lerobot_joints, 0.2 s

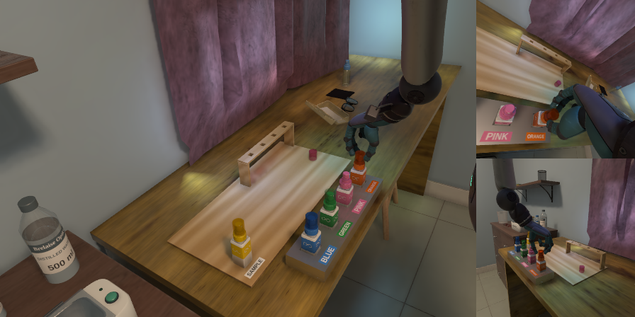R joints 0 44 -26 136 -22 -36 31, 400 -133 128, 0 0 -100, 93 -37 0, 23, tips 15 28 124, 24 67 125, 6 66 125, -10 40 66, -21 39 60. Torso joints 762. Base. Camera 157 647 635, 54 -65 -54, -81 -59 -9
{"j1.pos": -0.3, "j2.pos": 44.0, "j3.pos": -25.9, "j4.pos": 135.6, "j5.pos": -21.6, "j6.pos": -36.4, "j7.pos": 30.6, "grip.pos": 24, "thumb_x.pos": 15.4, "thumb_y.pos": 28.0, "thumb_z.pos": 124.3, "index_x.pos": 24.0, "index_y.pos": 66.7, "index_z.pos": 125.2, "middle_x.pos": 6.0, "middle_y.pos": 65.9, "middle_z.pos": 125.1, "ring_x.pos": -9.9, "ring_y.pos": 40.5, "ring_z.pos": 66.1, "little_x.pos": -21.1, "little_y.pos": 39.3, "little_z.pos": 59.6, "t1.pos": 761.7, "forward.pos": 0.0, "left.pos": 0.0, "turn_left.pos": 0.0}

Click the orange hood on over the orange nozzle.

{"j1.pos": -0.3, "j2.pos": 44.1, "j3.pos": -25.9, "j4.pos": 135.6, "j5.pos": -21.6, "j6.pos": -36.5, "j7.pos": 30.7, "grip.pos": 17, "thumb_x.pos": 15.4, "thumb_y.pos": 32.0, "thumb_z.pos": 124.3, "index_x.pos": 24.0, "index_y.pos": 62.7, "index_z.pos": 125.2, "middle_x.pos": 6.0, "middle_y.pos": 60.9, "middle_z.pos": 125.1, "ring_x.pos": -9.9, "ring_y.pos": 40.4, "ring_z.pos": 65.3, "little_x.pos": -20.8, "little_y.pos": 39.4, "little_z.pos": 59.8, "t1.pos": 761.8, "forward.pos": 0.1, "left.pos": 0.0, "turn_left.pos": 0.0}
